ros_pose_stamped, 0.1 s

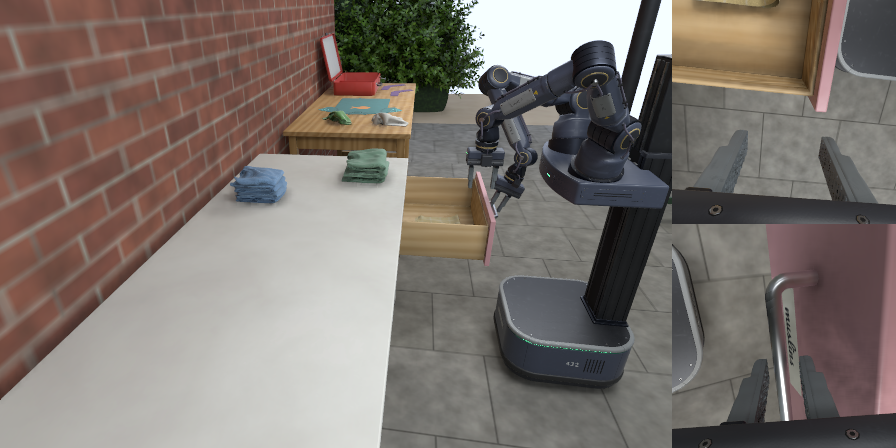R 334 2 711, 36 0 -93, 93 0 36, 25. L 433 244 900, 0 -1 -100, -100 -3 0, 60. Base. Camera 639 1654 1457, 18 -87 -46, -98 -19 -3
right_pose: {position: {x: 0.3338, y: 0.0024, z: 0.7108}, orientation: {x: 0.694, y: 0.696, z: 0.131, w: 0.130}}
right_gripper: {position: 0.0255}
left_pose: {position: {x: 0.4331, y: 0.2437, z: 0.8998}, orientation: {x: 0.717, y: -0.698, z: 0.002, w: 0.002}}
left_gripper: {position: 0.0603}
base: {forward: 0.0000, left: 0.0000, turn_left: 0.000}

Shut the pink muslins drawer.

right_pose: {position: {x: 0.3353, y: 0.0031, z: 0.7052}, orientation: {x: 0.694, y: 0.696, z: 0.131, w: 0.130}}
base: {forward: 0.0000, left: -0.0001, turn_left: 0.000}
